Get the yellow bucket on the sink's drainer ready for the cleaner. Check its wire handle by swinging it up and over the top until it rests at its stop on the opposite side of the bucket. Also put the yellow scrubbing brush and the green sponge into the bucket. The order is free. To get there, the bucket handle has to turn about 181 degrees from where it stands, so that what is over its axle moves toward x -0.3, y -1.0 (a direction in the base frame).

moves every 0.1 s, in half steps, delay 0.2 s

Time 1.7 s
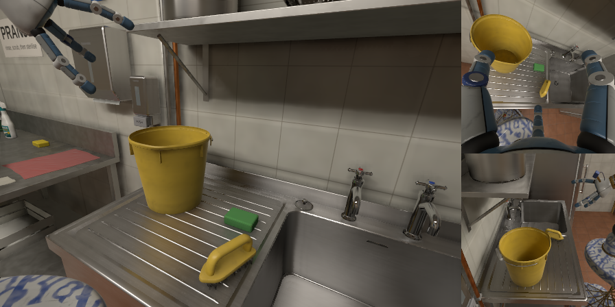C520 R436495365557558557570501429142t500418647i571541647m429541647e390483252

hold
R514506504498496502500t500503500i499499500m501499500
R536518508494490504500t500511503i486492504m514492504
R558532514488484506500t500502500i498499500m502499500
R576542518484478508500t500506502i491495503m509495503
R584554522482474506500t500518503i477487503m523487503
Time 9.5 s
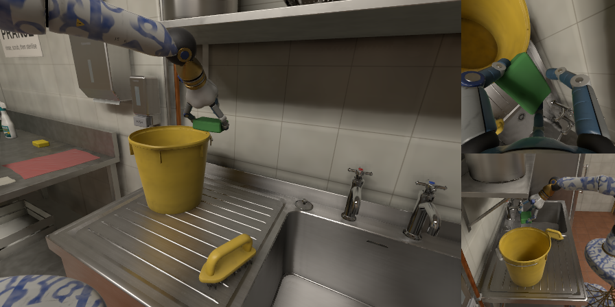C520 R483533420524572566595468501077t500443647i520512647m450531647e407482323

R408504540486488502500
R416504540484488502500
R430504534484488502500
R442506528486488502500
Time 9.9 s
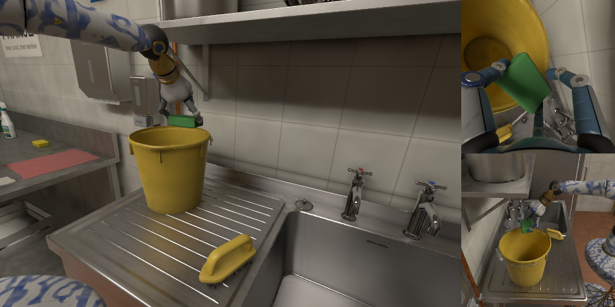C520 R465533428519576562595469509077t500443647i520512647m450531647e401484326

R454504522488490502500
R464502518492494502500
R480502510496496500500
hold
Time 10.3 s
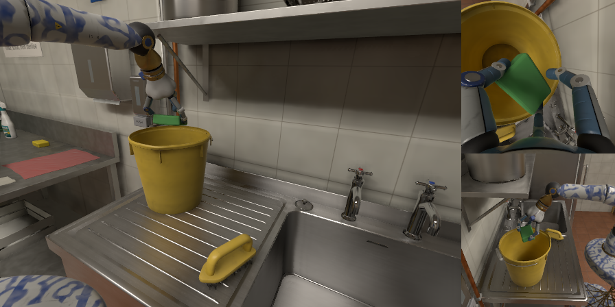C520 R451534435513583554594472521077t500443647i520512647m450531647e398489333

hold
hold
R500522498
R502546496
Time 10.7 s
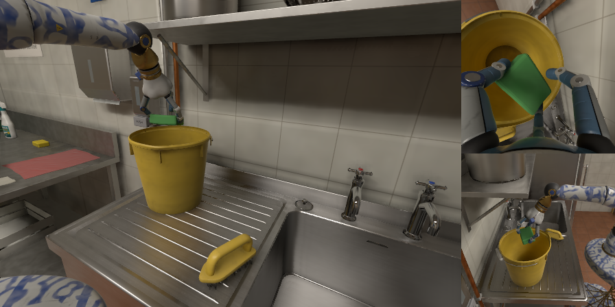C520 R449534435512584553594472522077t500443647i520512647m450531647e398489333

R504568494502500502500
R504582494e488506504
R504588494
R504592494
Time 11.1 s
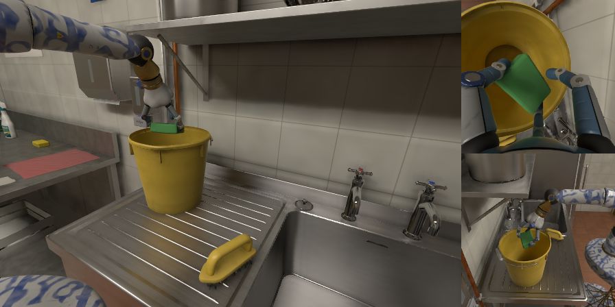C520 R449543435512583554594473522077t500443647i520512647m450531647e397489333

R506590492496502500500
R506590492490502502500
R502592492484502504500
R504592492476500506500e500546550
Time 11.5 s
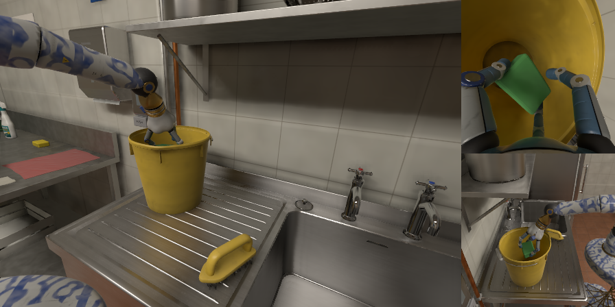C520 R450563433512584553594473522077t500443647i520512647m450531647e396492335

R504590490472500506500
R504590492472500506500
R504582494476500504500
R504574496482500504500
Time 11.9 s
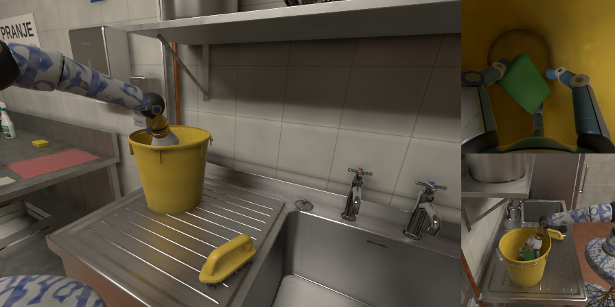C520 R451586431508593536595481525077t500443647i520512647m450531647e398504348

R502566498490500504500
R502554498494500502500e502532522
R500538500
R498526502
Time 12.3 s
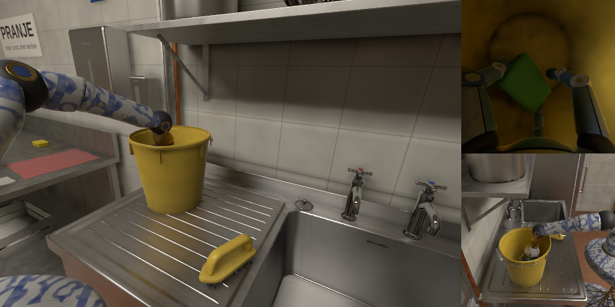C520 R451600430506596526595487527077t500443647i520512647m450531647e400510354

R500514500
hold
R500498500
hold
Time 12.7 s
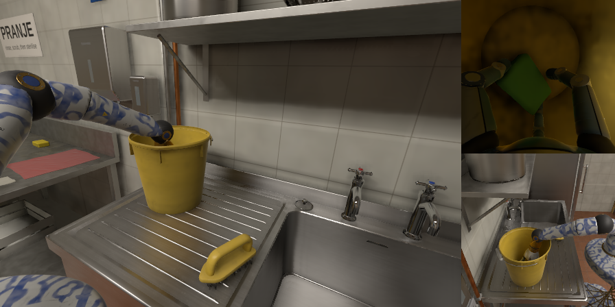C520 R451606430506597525595487527077t500443647i520512647m450531647e400514356

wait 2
Rt500490501m490504500
hold
Rt500490500m490504500
Rt500490499m492504499
Rt500490499m495503500
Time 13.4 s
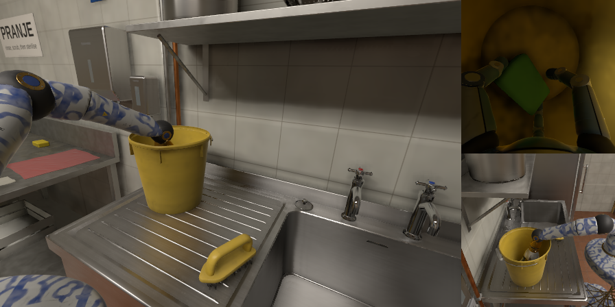C520 R451606430506597525595487527087t500435648i520512647m443534647e400514356

hold
hold
hold
hold
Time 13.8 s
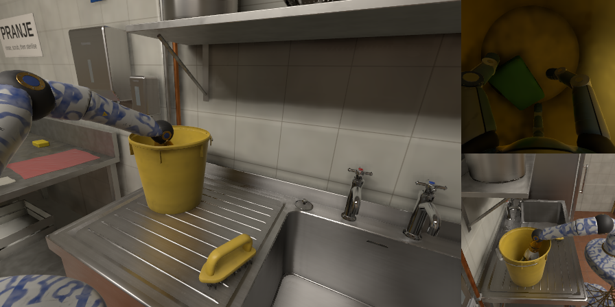C520 R451606430506597525595487527100t500424647i520512647m436537647e400514356

Re510492496
R502500500500502500500e530478492
Re544468488
Re548468486
R500498498e548474486
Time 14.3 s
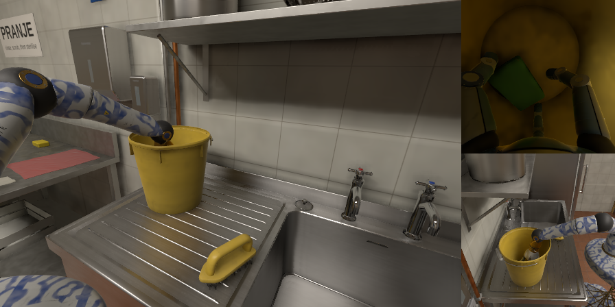C520 R452606430506597525596487527101t500423647i520512647m436537647e405510355

R502494498t500508500i512506500m501499499e546476486
R502474498t500519500i513507500m506496500e534474482
R500450498t500522500m510494500e512472478
R498426496502502498500t500518500m510494500e496466472
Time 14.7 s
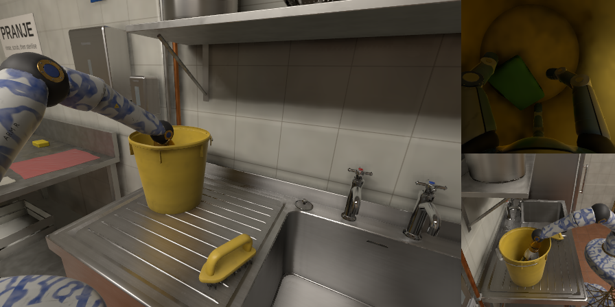C520 R452605430506597525595487527100t500428647i525514647m437537647e414504351

R496406496504504496500t500513500m510494500e486460464
R498396494506506494500t500509500m510494500e480458458
R498390496510508492500t500507500m510494500
R498392496512512486500t500509500m510494500
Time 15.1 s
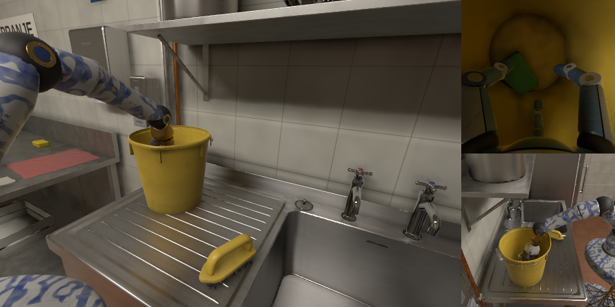C520 R451588429508596527596485525082t500450647i533519647m448530647e412496344

R496392496514514480500t500505500m510494500
R498392488512518476500t500505500m510494500
R502396476510522474500t500504499i496498499m504498499
R506404460508526474500t500514497i484491495m514492497
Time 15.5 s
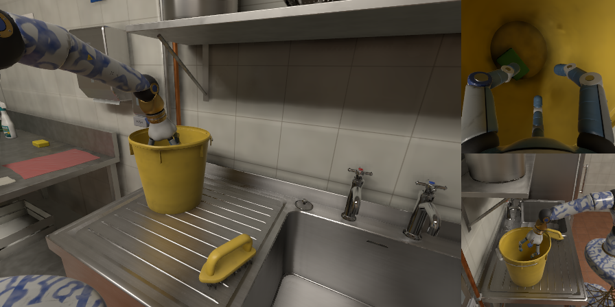C520 R451567429519592534595474516069t500458647i533519647m459524647e407489335

R512414444506528476500t500502500i501500500m503498500
R518424428502528480500i504502501m502499501e488470436
R524438416502528486500e510466428
R532456408502528488500e516468428
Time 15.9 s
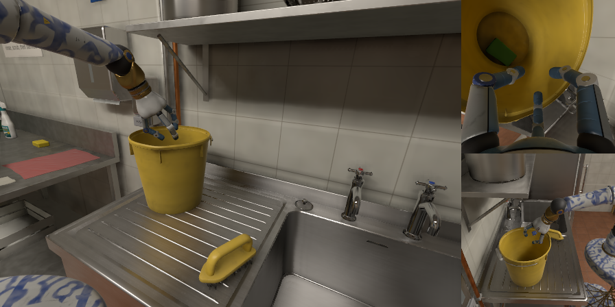C520 R453546421541584535590457497048t500468645i524514644m470517645e399483323

R538472404500530488500t500499500
R544498408500532490500i501501500
R550526410500534492500
R552546418500532492500
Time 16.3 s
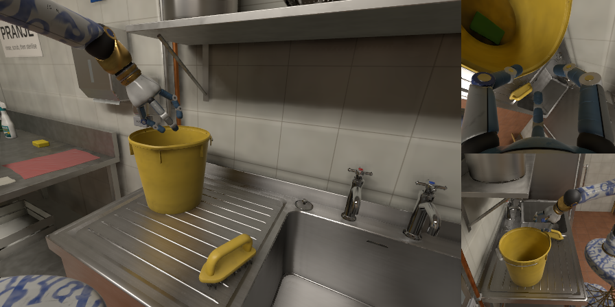C520 R461536399556579526583449476059t500462647i532518646m467519647e404475304

R552560426498532492500
R550570432494534494500
R548574438492534496500
R546576444492534498500
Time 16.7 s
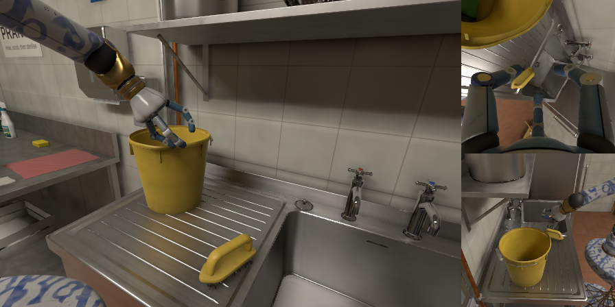C520 R472546382564576512572445458060t500462647i533519646m467519647e404475303

R546580446490534498500e482526570
R544580452490532500500e498528574
R544576458492526500500
R542568466494520502500
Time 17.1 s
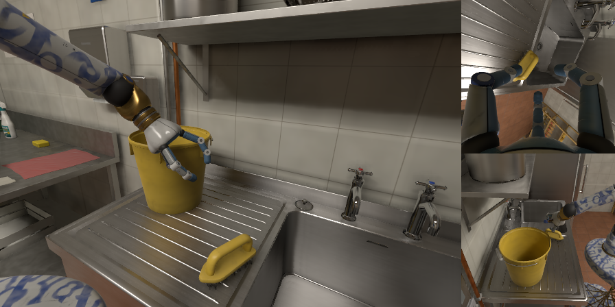C520 R482563369566575490559441445060t500462647i533519646m467519647e399480318

R538558472496514502500
R534546478498508502500
R526534486500504500500
R514518492
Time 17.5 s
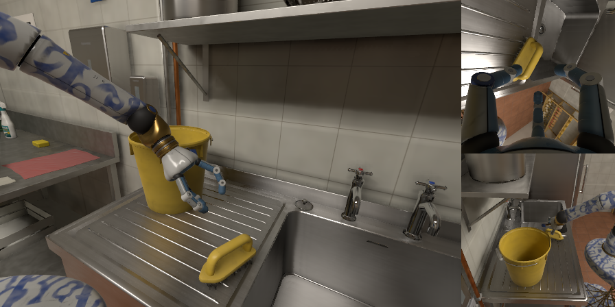C520 R491577361563574477551438440060t500462647i533519646m467519647e401487331

R504506496
hold
hold
R508512490
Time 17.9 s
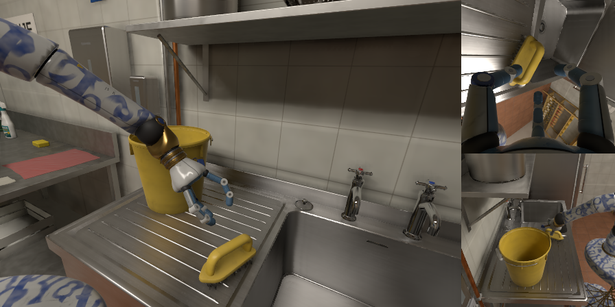C520 R494581359563574476550438439060t500462647i533519646m467519647e401488333

R516526478
R524538470
R526546464
R530546468
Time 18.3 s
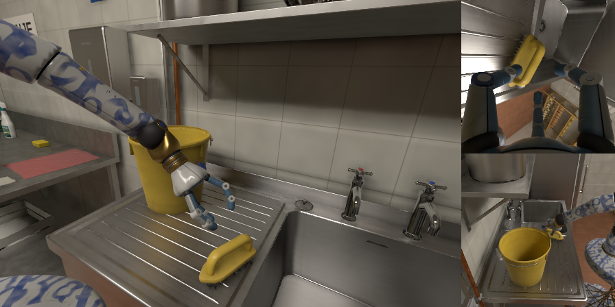C520 R496585356563574476550438439060t500462647i533519646m467519647e403490335

R532544476
R528538482
R524530488
R518522492
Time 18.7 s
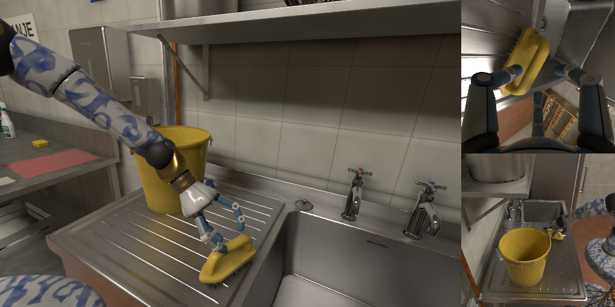C520 R502595350563574476550438439060t500462647i533519646m467519647e407495342

R516516494
R508508496
hold
hold
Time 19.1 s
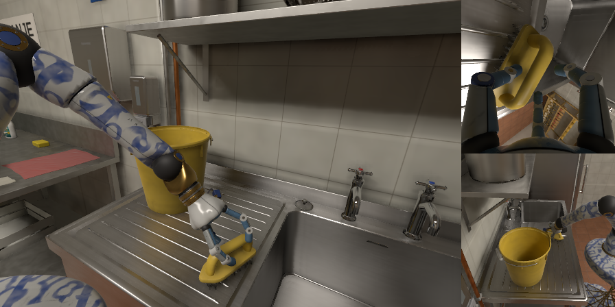C520 R506599348563574476550438439060t500462647i533519646m467519647e409498345

hold
Rt500503500i498499500m503498500
Rt500505500i496498500m505497500
Rt500505500
Rt500505500i496498500m505497500
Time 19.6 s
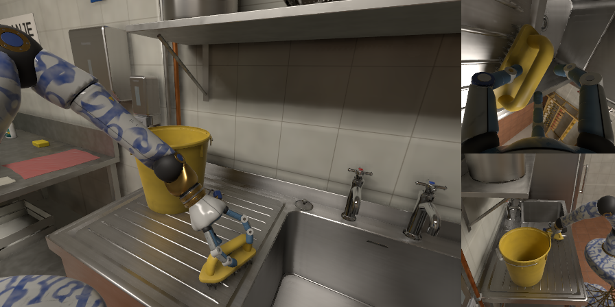C520 R506599348563574477550438439056t500465647i532518646m469518647e409498345

Rt500505500i496498500m505497500
Rt500505500i496498500m505497500
Rt500505500i496498500m505497500
Rt500505500i496498500m505497500
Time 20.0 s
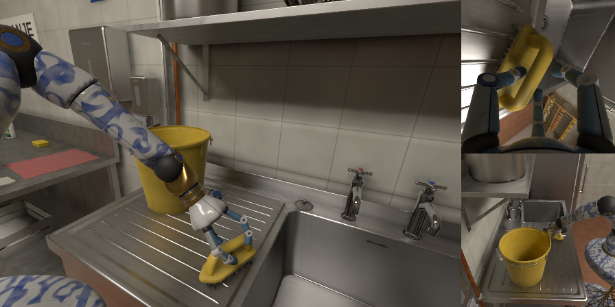C520 R506599348563574477550438439045t500470647i528516646m474515647e409497345

Rt500505500i496497500m505497500
Rt500505500i496497500m505497500
Rt500505500i496497500m505497500
Rt500499500i496498500m505497500
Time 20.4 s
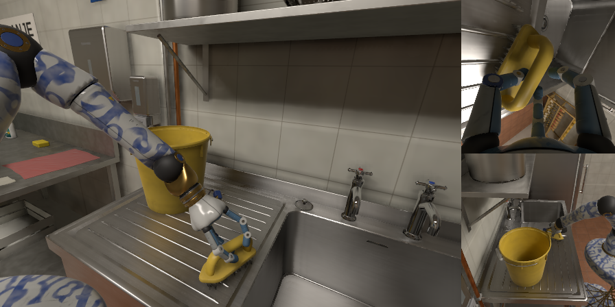C520 R506599348563574477550438439033t500476647i523513646m480511647e409497345

Ri496498500m505497500
Ri496498500m505497500
Ri496498500m505497500
Ri496498500m505497500
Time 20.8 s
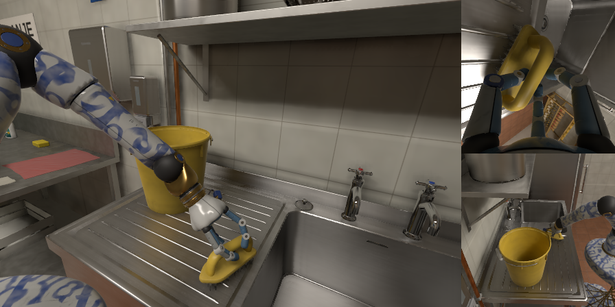C520 R506599348563574477550438439025t500476647i518511646m486508647e409498345

Ri496498500m505497499
Ri496497500m505497499
Ri496497500m505497500
Ri496497500m504498500
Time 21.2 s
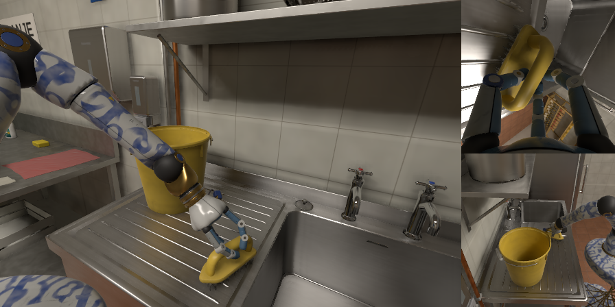C520 R506599348563574477550438439017t500476647i514508647m492505647e409498345

Ri495497500m503498500
Ri495497500
Ri495497500
Ri494496499
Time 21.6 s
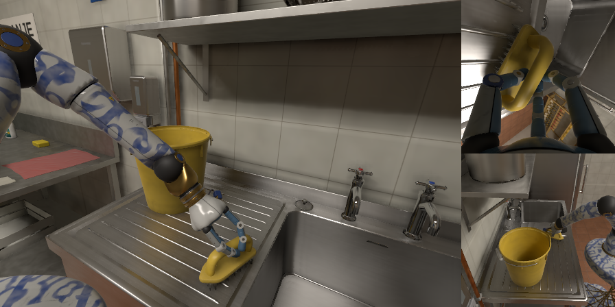C520 R506599348563574477550438439012t500476647i510506647m495502647e409497345

Rt500504499i495496497m505498498
Rt500509497i489493493m511494493
Ri490494493m511495494
Ri489494493m511495493
Rt500507497i488494492m513495492
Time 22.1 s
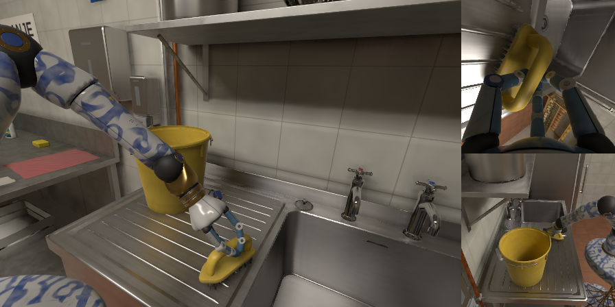C520 R506599348563574477550438439007t500478646i507504647m496500646e409498345

Rt500508497i486493491m514494491
Ri486493491m515495491
R500496500i485493491
R500478500t500507497m516496490
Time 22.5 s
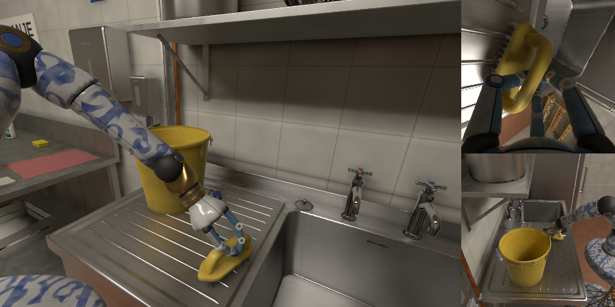C520 R506599348563574477550438439004t500482645i507502646m497498645e409498345

R498456502500496500500i484492490
R492432508500488498500t500508497m517496490
R486416512498480498500i483492489m518495489
R480416520498472496500t500510496i481491487m519495487
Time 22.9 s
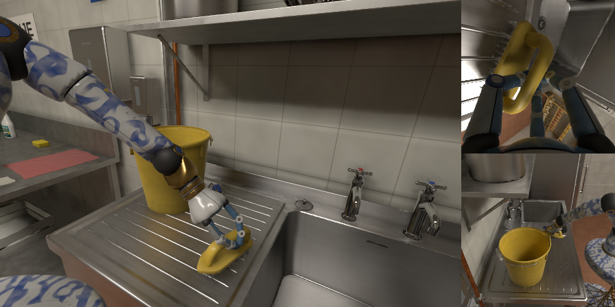C520 R505591349564574479552438441004t500482645i507502646m497498645e407492339

R478426522496468494500m520495487
R476438524496464494500i480490487e482462426
R476442526496464496500
R476442528498464496500m520495487
